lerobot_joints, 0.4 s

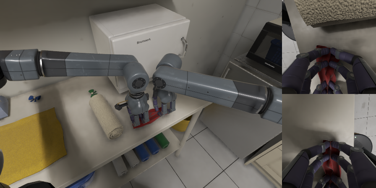R joints 79 26 -93 103 78 -84 -141, 584 27 19, 1 0 -100, -78 -62 -1, 1, tips 22 -5 176, 22 15 176, -22 14 176, -22 -8 177. L joints 90 53 -105 110 -95 75 96, 498 131 16, 0 -1 -100, 78 62 0, 0, tips 22 11 173, 22 -7 171, -22 -10 173, -22 9 172. Torso joints 668. Head 14 47. Camera 125 20 610, 66 17 -73, 25 -97 0
{"right_j1.pos": 78.6, "right_j2.pos": 26.5, "right_j3.pos": -93.1, "right_j4.pos": 102.7, "right_j5.pos": 77.9, "right_j6.pos": -84.2, "right_j7.pos": -141.5, "right_grip.pos": 1, "right_thumb_x.pos": 21.9, "right_thumb_y.pos": -4.8, "right_thumb_z.pos": 176.5, "right_index_x.pos": 22.1, "right_index_y.pos": 15.3, "right_index_z.pos": 175.8, "right_middle_x.pos": -22.1, "right_middle_y.pos": 14.2, "right_middle_z.pos": 176.3, "right_ring_x.pos": -22.1, "right_ring_y.pos": -7.7, "right_ring_z.pos": 176.7, "left_j1.pos": 89.9, "left_j2.pos": 53.0, "left_j3.pos": -105.3, "left_j4.pos": 109.5, "left_j5.pos": -95.1, "left_j6.pos": 75.2, "left_j7.pos": 95.6, "left_grip.pos": 0, "left_thumb_x.pos": 22.2, "left_thumb_y.pos": 10.8, "left_thumb_z.pos": 173.2, "left_index_x.pos": 22.1, "left_index_y.pos": -7.0, "left_index_z.pos": 171.3, "left_middle_x.pos": -22.1, "left_middle_y.pos": -9.6, "left_middle_z.pos": 172.8, "left_ring_x.pos": -22.1, "left_ring_y.pos": 9.5, "left_ring_z.pos": 172.5, "t1.pos": 667.9, "pan.pos": 14.3, "tilt.pos": 47.1}

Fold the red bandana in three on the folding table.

{"right_j1.pos": 78.3, "right_j2.pos": 26.3, "right_j3.pos": -93.5, "right_j4.pos": 102.3, "right_j5.pos": 77.7, "right_j6.pos": -83.9, "right_j7.pos": -141.6, "right_grip.pos": 0, "right_thumb_x.pos": 21.8, "right_thumb_y.pos": 18.9, "right_thumb_z.pos": 162.2, "right_index_x.pos": 22.1, "right_index_y.pos": -19.5, "right_index_z.pos": 157.7, "right_middle_x.pos": -22.1, "right_middle_y.pos": -18.2, "right_middle_z.pos": 158.1, "right_ring_x.pos": -22.1, "right_ring_y.pos": 24.3, "right_ring_z.pos": 156.9, "left_j1.pos": 89.8, "left_j2.pos": 52.6, "left_j3.pos": -105.5, "left_j4.pos": 109.0, "left_j5.pos": -95.1, "left_j6.pos": 75.3, "left_j7.pos": 95.5, "left_grip.pos": 0, "left_thumb_x.pos": 22.2, "left_thumb_y.pos": -5.2, "left_thumb_z.pos": 165.3, "left_index_x.pos": 22.1, "left_index_y.pos": 14.3, "left_index_z.pos": 160.1, "left_middle_x.pos": -22.1, "left_middle_y.pos": 15.4, "left_middle_z.pos": 160.2, "left_ring_x.pos": -22.1, "left_ring_y.pos": -14.9, "left_ring_z.pos": 159.9, "t1.pos": 667.2, "pan.pos": 14.3, "tilt.pos": 47.1}
